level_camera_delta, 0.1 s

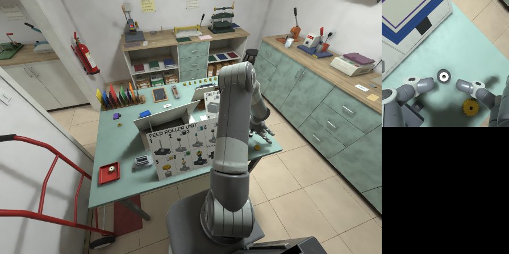R 428 813 638, 23 94 25, 85 -7 -52, 37, tips 0 -32 158, 30 122 159, 0 29 160, -30 125 157. Base. Head -20 50. Camera 865, 0 77 64, 100 0 0

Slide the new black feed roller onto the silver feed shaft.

R504507507502500499499t500500500i500503497m500500500r500501500 B500500500 E500500
